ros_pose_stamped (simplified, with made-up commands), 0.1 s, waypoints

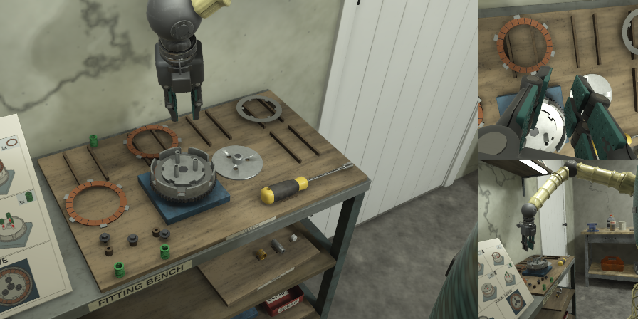R 796 -80 159, 20 -21 -96, -54 -84 8, 28. Base. Camera 105 406 747, 56 -52 -65, -64 -77 6
pose: {position: {x: 0.7959, y: -0.0804, z: 0.1590}, orientation: {x: 0.950, y: -0.275, z: 0.126, w: 0.077}}
gripper: {position: 0.0281}
base: {forward: 0.0000, left: 0.0000, turn_left: 0.000}

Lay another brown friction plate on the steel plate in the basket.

pose: {position: {x: 0.8390, y: -0.0911, z: 0.1247}, orientation: {x: 0.976, y: -0.165, z: 0.140, w: 0.039}}
base: {forward: 0.0001, left: 0.0000, turn_left: 0.000}
